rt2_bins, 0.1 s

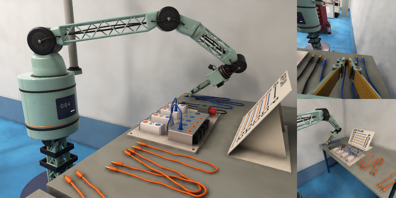R 654 577 851, -78 3 -62, 4 100 1, 11. Base. Camera 1077 -735 1208, -48 83 -29, 87 50 0

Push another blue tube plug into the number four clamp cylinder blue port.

0 136 116 136 128 128 124 255 128 128 128
